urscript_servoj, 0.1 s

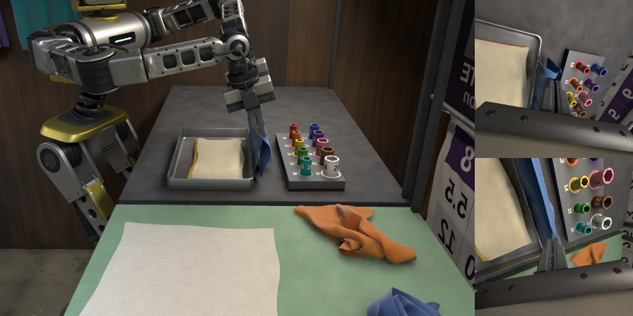R joints 90 27 -80 66 82 -83 -78, 615 -155 124, 27 13 -95, 86 42 30, 2. L joints 110 4 -110 72 -82 79 1, 538 7 125, 27 13 -95, 86 41 30, 2. Torso joints 366. Base. Camera 975 -1063 507, -38 82 -42, 91 42 1
servoj([1.5795, 0.4796, -1.3923, 1.1520, 1.4375, -1.4408, -1.3555]) # right
rq_move(250) # right
servoj([1.9270, 0.0679, -1.9259, 1.2565, -1.4349, 1.3817, 0.0187]) # left
rq_move(250) # left
set_torso([0.366])
set_base([0.000, 0.000, 0.0000])

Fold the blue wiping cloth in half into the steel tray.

servoj([1.5769, 0.5462, -1.3991, 1.2616, 1.4449, -1.4447, -1.3103]) # right
servoj([1.9398, 0.0688, -1.9215, 1.3251, -1.4349, 1.3849, 0.0821]) # left
rq_move(255) # left
set_base([0.000, 0.000, -0.0003])
